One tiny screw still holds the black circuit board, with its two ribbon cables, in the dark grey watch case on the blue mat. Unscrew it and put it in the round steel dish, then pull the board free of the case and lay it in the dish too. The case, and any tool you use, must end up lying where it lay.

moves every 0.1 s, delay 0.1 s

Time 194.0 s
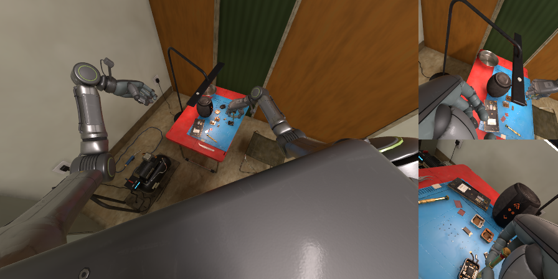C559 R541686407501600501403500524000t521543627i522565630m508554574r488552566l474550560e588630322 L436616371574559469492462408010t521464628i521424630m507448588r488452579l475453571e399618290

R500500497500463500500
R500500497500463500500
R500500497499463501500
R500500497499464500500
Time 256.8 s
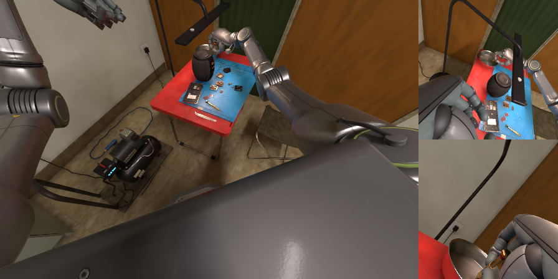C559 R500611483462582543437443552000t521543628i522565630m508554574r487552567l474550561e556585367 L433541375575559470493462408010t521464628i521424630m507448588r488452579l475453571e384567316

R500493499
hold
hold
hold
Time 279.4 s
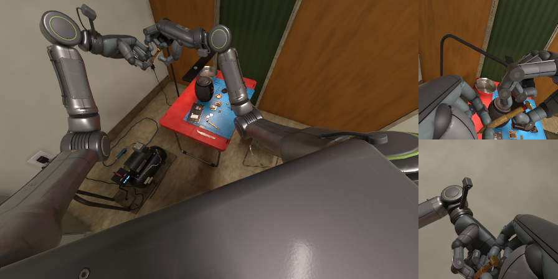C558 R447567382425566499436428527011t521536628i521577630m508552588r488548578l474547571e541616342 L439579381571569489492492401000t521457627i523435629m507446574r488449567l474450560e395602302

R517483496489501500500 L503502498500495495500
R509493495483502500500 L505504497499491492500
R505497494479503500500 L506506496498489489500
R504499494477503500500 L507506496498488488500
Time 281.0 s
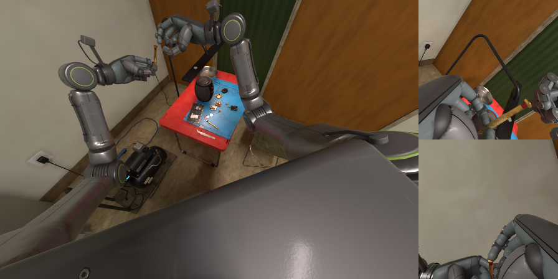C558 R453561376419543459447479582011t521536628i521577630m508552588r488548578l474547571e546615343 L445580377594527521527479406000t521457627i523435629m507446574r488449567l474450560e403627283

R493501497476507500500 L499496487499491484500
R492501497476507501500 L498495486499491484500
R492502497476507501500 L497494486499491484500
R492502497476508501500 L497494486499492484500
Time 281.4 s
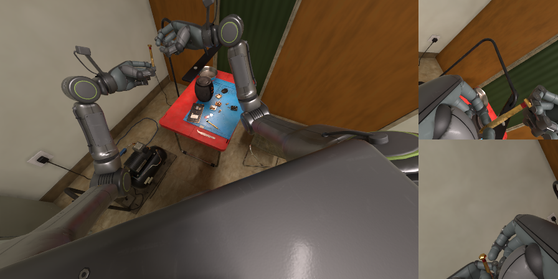C558 R450561375416532456454501589011t521536628i521577630m508552588r488548578l474547571e542616342 L444578374595511531533473409000t521457627i523435629m507446574r488449567l474450560e407633277

R491502497477508501500 L496493486500492484500
R491503497478508501500 L496493486500493486500
R491503498480507501500 L496494487500494487500
R493503498483506501500 L497494489500495489500
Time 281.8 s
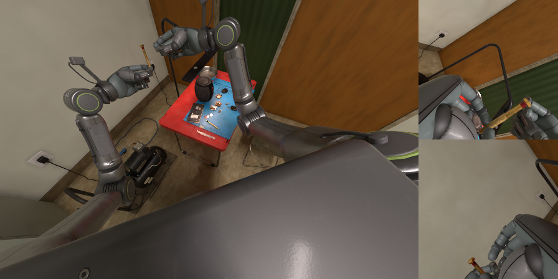C558 R448562374413521456460520589011t521536628i521577630m508552588r488548578l474547571e539617341 L443576370593498538535467412000t521457627i523435629m507446574r488449567l474450560e409636273

R494502499486505501500 L498496492500496491500
R497501499 L499497495
L499498497
hold
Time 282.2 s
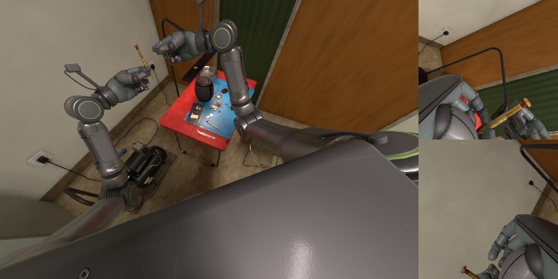C558 R446562374410512459465535587011t521536628i521577630m508552588r488548578l474547571e536618339 L442575368590488542536463414000t521457627i523435629m507446574r488449567l474450560e412639269

hold
hold
R495500496
R489501493501499499500
R482502489502499499500
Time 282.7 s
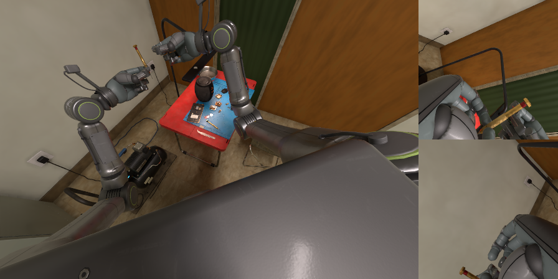C558 R445562374410512459465536587011t521536628i521577630m508552588r488548578l474547571e535619338 L442574368590488543536463414000t521457627i523435629m507446574r488449567l474450560e411639269

R478502487
R477502487502499499500
R479502488
R482502490
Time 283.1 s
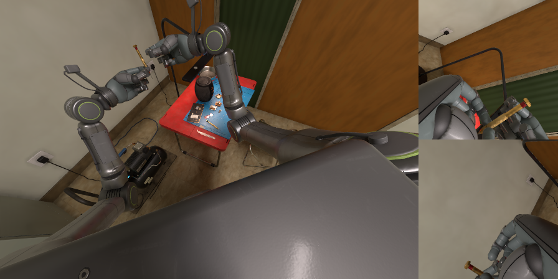C558 R439564370410514458465534587011t521536628i521577630m508552588r488548578l474547571e526620335 L442574368590488542536463414000t522457627i523435629m507446574r488449567l474450560e411639269

R486501492
R491500495
hold
hold
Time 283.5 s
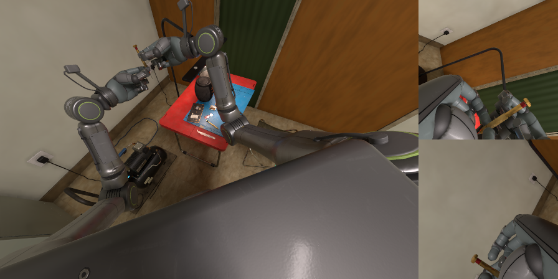C558 R434564368410514458465534587011t521536628i521577630m508552588r488548578l474547571e522620332 L442574368590488542536463414000t521457627i523435629m507446574r488449567l474450560e411639269

Lt502493497i500506498
hold
hold
Rt500503500i500496500
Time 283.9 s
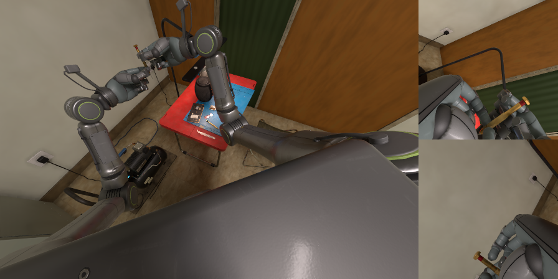C558 R434564368410514458465534587011t521536628i521577630m508552588r488548578l474547571e522620332 L442574368590488542536463414000t522456627i522435630m508446574r488449567l474450560e411639269

Rt500504500i501495500
Ri501495500
Rt500503500i501495500
Ri500495500
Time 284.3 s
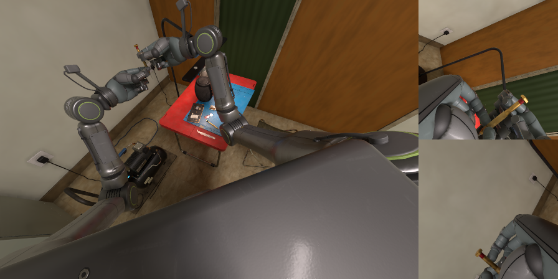C558 R434564368410514458465534587005t521539628i522572630m508552588r488548578l474547571e522620332 L442574368590488542536463414000t522456627i522435631m508446574r488449567l474450560e411639269

Ri500495500
Rt500503500i500499500
Rt500504500
Rt500504500
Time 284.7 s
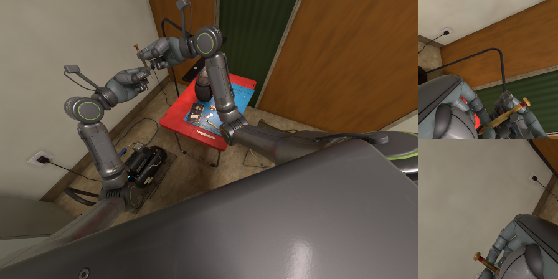C558 R434564368410514458465534587001t521541628i522568630m508552588r488548578l474547571e522620332 L442574368590488542536463414000t522456627i522435631m508446574r488449567l474450560e411639269

Rt500504499
Rt500504500
Rt500504500 Li501507496
Rt500500499i500497499
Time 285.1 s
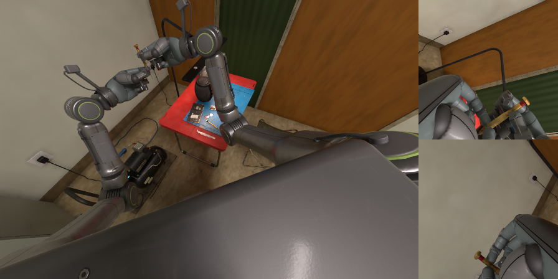C558 R434564368410514458465534587000t521546628i522569630m508552588r488548578l474547571e522620332 L442574368590488542536463414000t522456627i522435631m508446574r488449567l474450560e411639269

Rt500502497i501494497m500500498r500500498l501500498
Rt501505496i502492496m500500496r500500496l501500497
Rt501507496
Ri501494497m500500496r500500496l501501497
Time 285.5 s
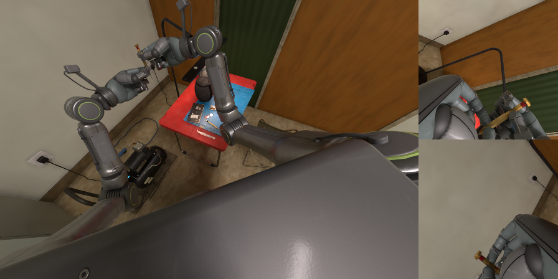C558 R434564368410514458465534587000t521546627i523567629m508552585r488548576l475547569e522620332 L442574368590488542536463414000t522456627i522435630m508446574r488449567l474450560e411639269

Rm500500496r500500497l501501497
R500499499m500500496r500500497
Ri501494497m500500496r500501497l500500497
hold
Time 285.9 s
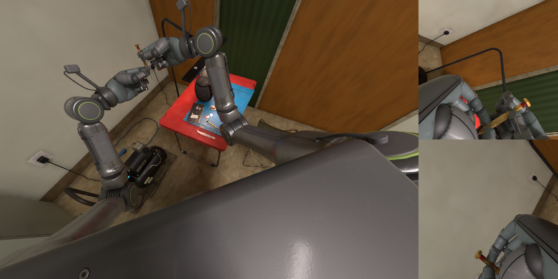C558 R434564368410514458465534587000t521547627i522567629m508552580r489548572l475548565e521620332 L442574368590488542536463414000t522456627i522435630m508446574r488449567l474450560e411639269

Rm500500496r500501497l500500497
hold
Rm500501497r499501497l500501498
hold
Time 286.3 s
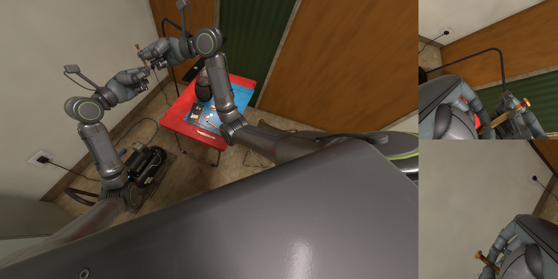C558 R434564368410514458465534587000t521547627i522567629m508552576r488549569l475548562e521620332 L442574368590488542536463414000t522456627i522435630m508446574r488449567l474450560e411639269

hold
Rt500503499i500497499
Rt501500500i500499500m500499501r501500501l500499501
Rt500499500i500501500
hold
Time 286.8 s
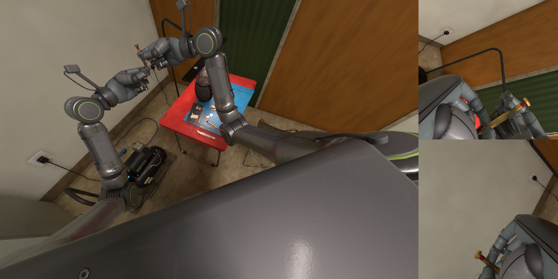C558 R434564368410514458465534587000t521546627i522567630m508552576r488549568l474548562e521620332 L442574368590488542536463414000t522456627i522435630m508446574r488449567l474450560e411639269

Rt500499499i500501499
Ri500501500
Rt500494500i500505500 Lt501494497i502508495
Rt500494501i499506500m500500506r499499505l500500503
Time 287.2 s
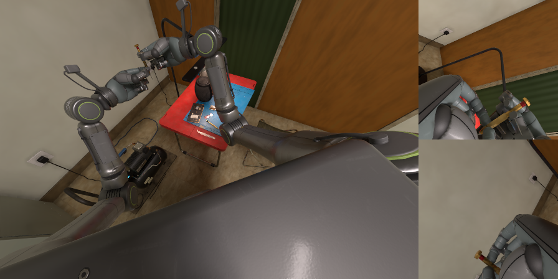C558 R434564368410514458465534587000t521545627i522569629m508552576r489549569l474548562e521620332 L442574368590488542536463414000t522456627i522435630m508446574r488449567l474450560e411639269

Rm500500507l501500504
Ri499502500m500500507l501499503
Rt500499500m499500507r500500502l500500502
Rt500499500i500499500r500500502l500500502
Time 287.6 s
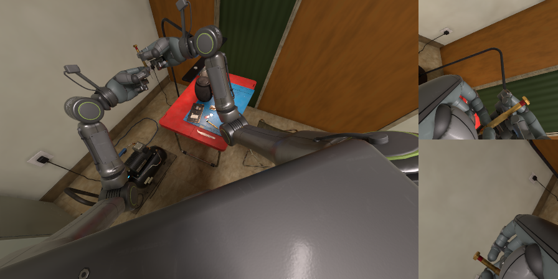C558 R434564368410514458465534587007t521539628i521575629m508552583r488548574l475547566e521620332 L442574368590488542536463414000t522456627i523435630m508446574r488449567l474450560e411639269

Rm500500503r500500502l500500502
Rm500500502r500500502l500500502
Rr500500502l500500502
Rr500500503
Rl501500502
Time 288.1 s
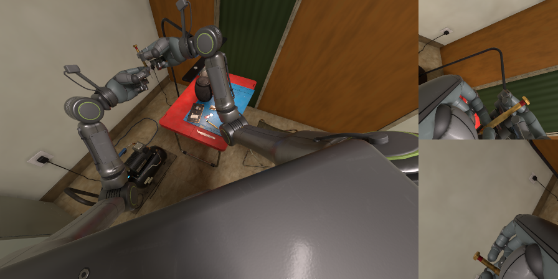C558 R434564368410514458465534587007t521538628i521574629m507551588r488548577l474547569e521620332 L442574368590488542536463414000t522456627i523435630m508446574r488449567l474450560e411639269

hold
Rl501499501
R501499499
R502499500
R503499501
R503499502
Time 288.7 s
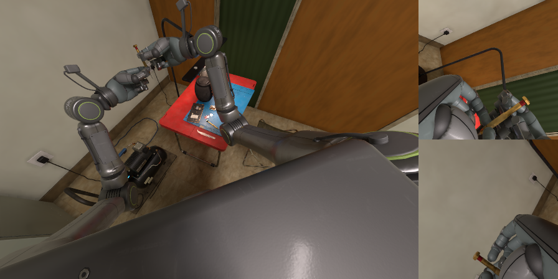C558 R434564368410514458465534587007t521538628i521574629m507551588r488548579l475546571e522620332 L442574368590488542536463414000t522456627i523435630m508446574r488449567l474450560e411639269

R502500502
hold
R501499500
hold
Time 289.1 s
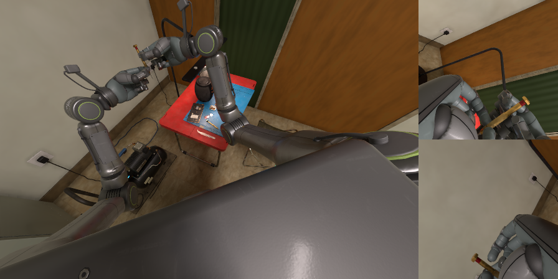C558 R435564369410514458465534587007t521538628i521574629m507551588r488548579l475546571e523620333 L442574368590488542536463414000t522456627i523435630m508446574r488449567l474450560e411639269

hold
Rt499503500i500497500
Rt500504500i501495500
Lt500494498
Rt500503500i500495500
Ri500495500
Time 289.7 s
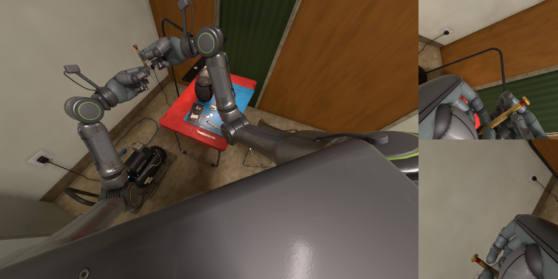C558 R435564369410514458465534587001t521542628i522569630m507551588r488548579l475546571e523620333 L442574368590488542536463414000t521456627i523435630m508446574r488449567l474450560e411639269

Rt500502500i500495500
Rt500503500i501495500
Rt500504500i501495500
Rt500499500i500499500
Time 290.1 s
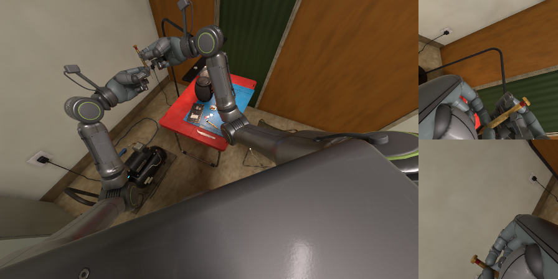C558 R435564369410514458465534587000t521544628i522565630m507551588r488548579l475546571e523620333 L442574368590488542536463414000t521456627i523435630m508446574r488449567l474450560e411639269

Rt500502498i500498498m500501499r500500499l500500499
Rt501505496i501495496m500500496r500500496l500500497
Rt501504498i501497498l501500497
Rt501505498i501495498m500500496r500500496l501501497
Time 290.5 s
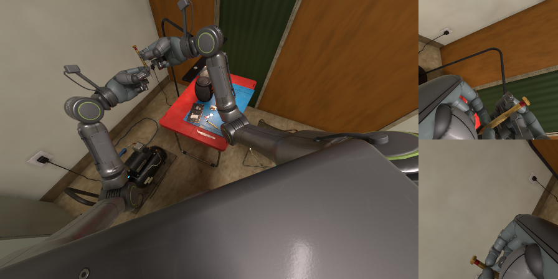C558 R435564369410514458465534587000t521544627i523564629m507552585r488548576l475546568e523620333 L442574368590488542536463414000t521456627i523435630m508446574r488449567l474450560e411639269

Rt501506498m500500496r500500497l501501497
Ri501494497m500500496r500500497
Rt501508496i501493496m500500496r500500497l500501497
Ri501492496m500500496r500501497l500501497
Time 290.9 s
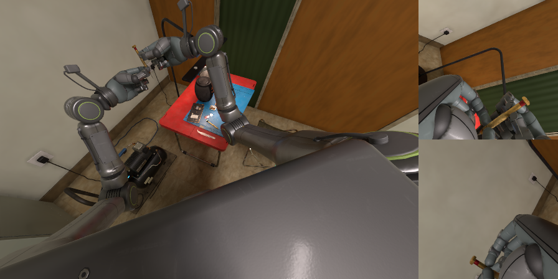C558 R435564369410514458465534587000t521544628i523564630m508552580r488548572l475547565e523620333 L442574368590488542536463414000t521456627i523435630m508446574r488449567l474450560e411639269

Rt501509496m500500496r500501497
Rr500501497l500501497
Rm500501498r500501497
hold
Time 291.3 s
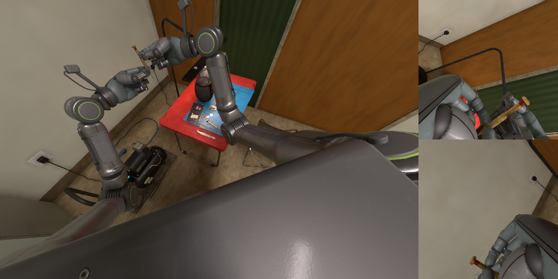C558 R435564369410514458465534587000t521544628i522564630m508552577r489549569l474549562e523620333 L442574368590488542536463414000t521456627i523435630m508446574r488449567l474450560e411639269

hold
Rt501504498i501496498
Rt500499500i500499500m500499501r500500501
Ri500501500
Rt500499500
Rt500499500i500502500
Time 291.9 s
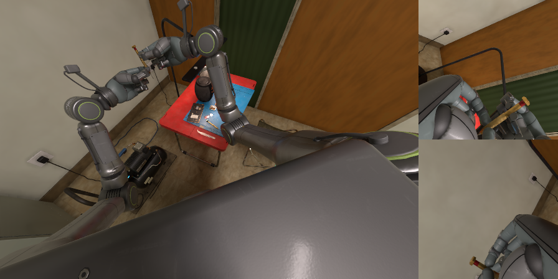C558 R435564369410514458465534587000t521543628i522564630m508552577r489550568l474549561e523620333 L442574368590488542536463414000t521456627i523435630m508446574r488449567l474450560e411639269

Rt500498500i500502500
Rt500495500i499505500l500500501
Rt500494500i499508500m500500505r500499502l500499504
Rm500500507r500497504
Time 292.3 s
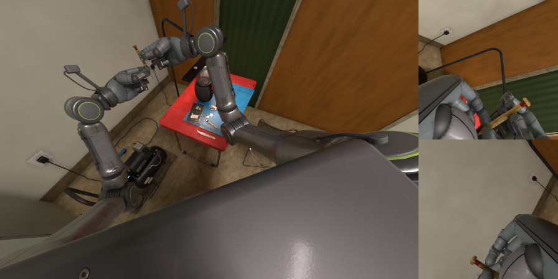C558 R435564369410514458465534587000t520541628i522567630m508552577r489550568l474549561e523620333 L442574368590488542536463414000t521456627i523435630m508446574r488449567l474450560e411639269

Rt500499500m500500507r500499507l501498507
Rt500501500i500501499m500500507
Rm500500503r499501504l501499505
Rm500500503r499500502l500500502
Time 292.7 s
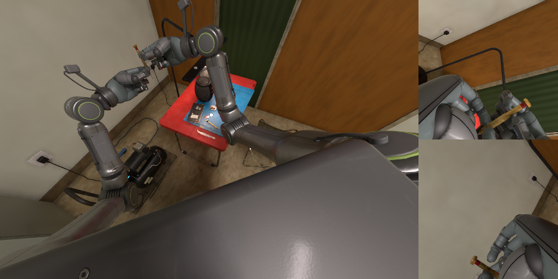C558 R435564369410514458465534587007t520538628i521573630m508551586r489548575l475547569e523620333 L442574368590488542536463414000t521456627i523435630m508446574r488449567l474450560e411639269

Rr500500503l500500502
Rm500501502
hold
hold
R499499498
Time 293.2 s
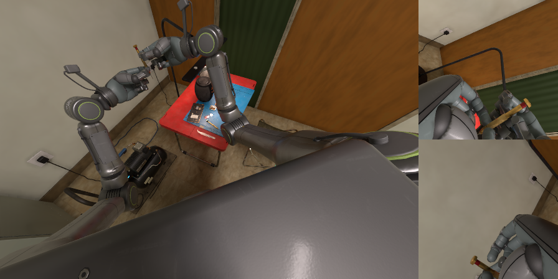C558 R435564369410514458465534587007t520538628i521573629m508552588r489548579l475547571e523620333 L442574368590488542536463414000t521456627i523435630m508446574r488449567l474450560e411639269

R498499497
R497499497
R497500497
hold
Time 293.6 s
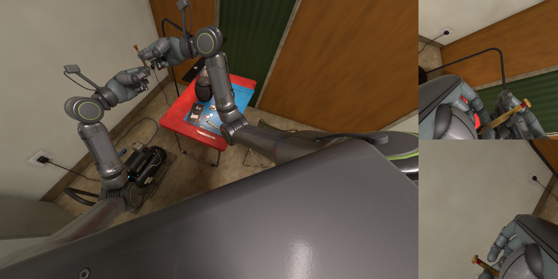C558 R434564369410514458465534587007t520538628i521573629m508552588r489548579l475547571e522620332 L442574368590488542536463414000t521456627i523435630m508446574r488449567l474450560e411639269

hold
R499499499
Lt502494498
hold
hold
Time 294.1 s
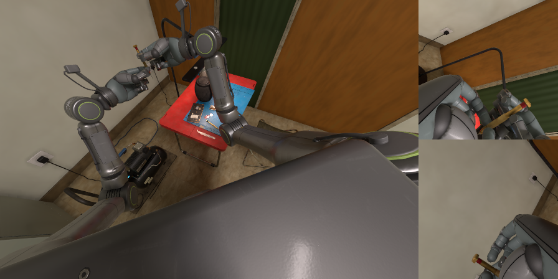C558 R433565368410514458465534587007t520538628i521573629m508552588r489548579l475547571e521620332 L442574368590488542536463414000t521457627i523435630m508446574r488449567l474450560e411639269

Rt500501500i500499500
Rt500505500i500495500
hold
Ri500495500
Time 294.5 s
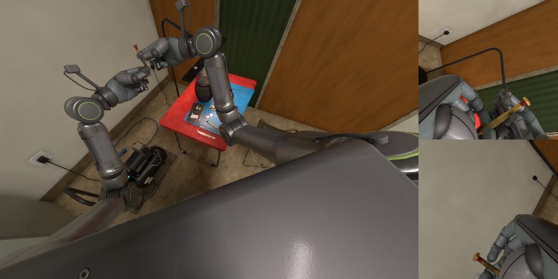C558 R433565368410515458465534587003t520541628i521571630m508552588r489548579l475547571e521620332 L442574368590488542536463414000t522457628i523435630m508446574r488449567l474450560e411639269

Rt500503500i500495500
Rt500503500i500495500
Rt500503500i500495500
Rt500500499i500499499
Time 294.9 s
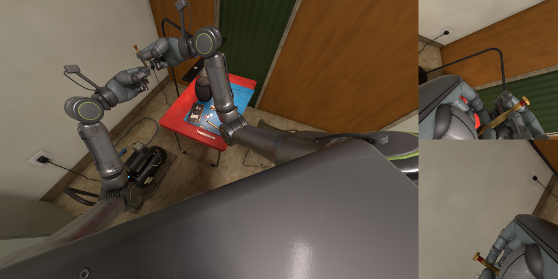C558 R433565368410514458465534587000t520544629i522566630m508552588r489548579l475547571e521620332 L442574368590488542536463414000t522457628i523435630m508446574r488449567l474450560e411639269

Rt501503497i501496497m500500498r500500498l500500498
Rt501506495i501494495m500500496r500500496l501500497
Rt501507496
Rt501507497i501494497m500500496r500500496l501501497
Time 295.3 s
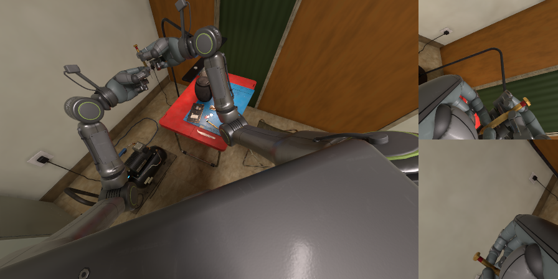C558 R433565368410514458465534587000t521544627i522565629m508552586r489548576l475547569e521620332 L442574368590488542536463414000t522457628i523435630m508446574r488449567l474450560e411639269

Rm500500496r499500497l501501497
Rm500500496r499500497
Rm500500496r500500497l500500497
Rm500500496r500501497l500500497
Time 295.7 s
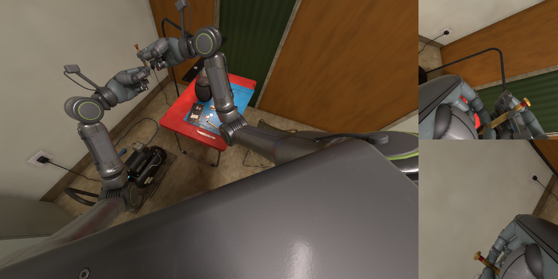C558 R433565368410514458465534587000t521545627i522565629m508552582r488548573l475548566e521620332 L442574368590488542536463414000t522457628i523435630m508446574r488449567l474450560e411639269

hold
Rm500500497r500501497l500501497
Rm500501497
hold
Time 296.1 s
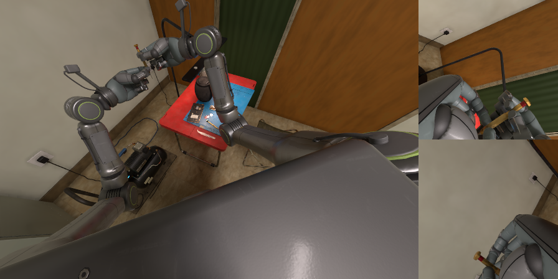C558 R433565368410514458465534587000t521545627i522565629m508552577r488549569l475548562e521620332 L442574368590488542536463414000t522457628i523435630m508446574r488449567l474450560e411639269

Rm500501498r499501498l500501499
Lt501495498i501505497
Lt500498499i500502499
Rr500502499 Lt500501500i500499500
hold
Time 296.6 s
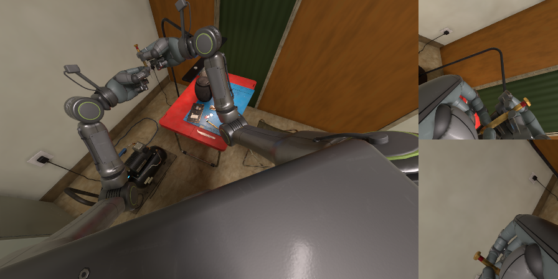C558 R433565368410514458465534587000t521545627i522565629m508554574r488550567l474549561e521620332 L442574368590488542536463414000t522457628i523434630m508446574r488449567l474450560e411639269

Lt500501500i500499500
Lt500501500
Lt500503500i500497500
Lt500507500i499491499m500501504r500501502l501502502
Lt499508501i498489499m500502508r500501505l500501503
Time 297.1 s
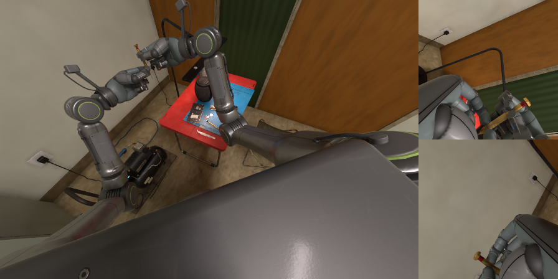C558 R433565368410514458465534587000t521545627i522565629m508554574r488551566l474549561e521620332 L442574368590488542536463414005t522461628i523430630m508447575r488450567l474450561e411639269

Lt499505500i498493499m500502509r500504506l501503507
Lt499501500m500501508r500502507l500501505
Lm500500506r500500505
Lr500499504l500500502
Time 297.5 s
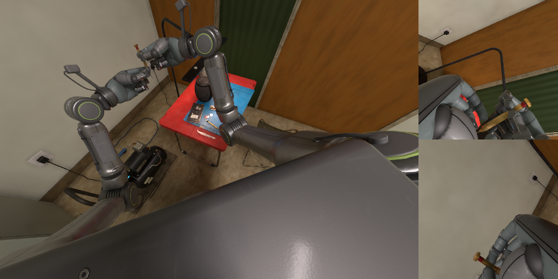C558 R433565368410514458465534587000t521545627i522565629m508554574r488551566l474549561e521620332 L442574368590488542536463414012t521465628i521423629m508449586r488452575l474453567e411639269

Lr500500503l501500502
Lm500500501
Lr500500502l501500502
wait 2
L489501494m500499501l500501501
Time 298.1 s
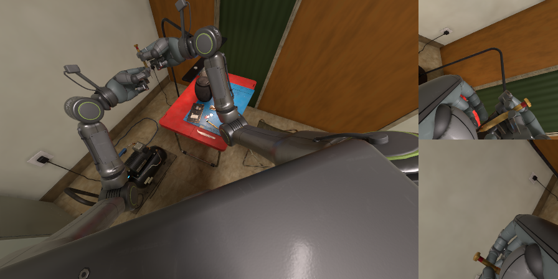C558 R433565368410514458465534587000t521545627i522565629m508554574r488551566l474549561e521620332 L442574368590488542536463414011t521465628i521423629m508449588r488452579l475453570e411639269

L478502488
L467504483
L463504481
L465504483
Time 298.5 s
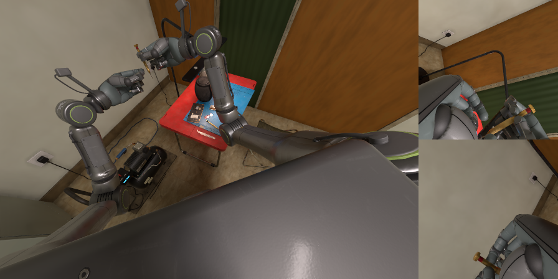C558 R433565368410514458465534587000t521545627i522565629m508554574r488551566l474549561e521620332 L434575364590488543536463414012t521465628i521423629m508448588r488452579l474454571e400639264

R501499499 L471503485
L481501490
hold
hold
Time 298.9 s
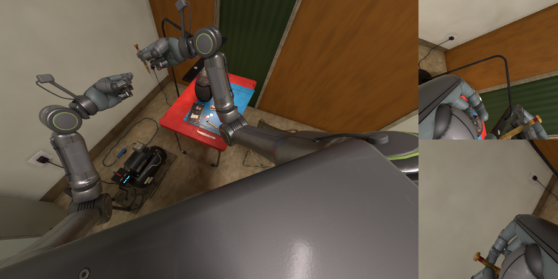C558 R433565368410515458465534587000t521545627i522565629m508554574r488551566l474549561e521620332 L427576361590488542536463414012t521465628i521423629m508448588r488452579l474454571e391638258

hold
hold
R517503499504501497500
R534507499508501494500
R552511499512501491500
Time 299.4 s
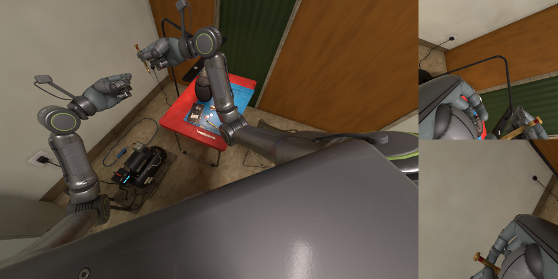C558 R434565368410515458465534587000t521545627i522565629m508554574r488551566l474549561e522621332 L426576360590488542536463414012t521465628i521423629m508448588r488452579l474454571e390638258

R563514498515501489500
R568517498516500488500
R570519497517500487500
R571521498516499485500
